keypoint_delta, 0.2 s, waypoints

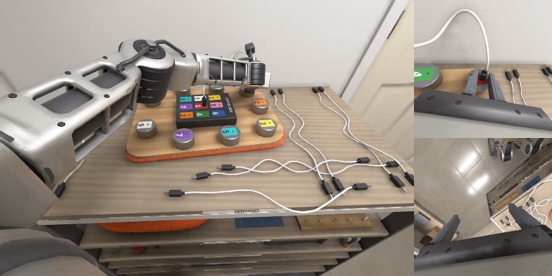R 475 130 22, 0 100 0, -90 0 44, 110. L 158 329 645, 19 52 84, 98 0 -22, 23. Base. Head 26 43. Camera 423, 0 69 73, 100 0 0

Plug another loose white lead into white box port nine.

R500500500 L500497499499504497499504497 B500500500
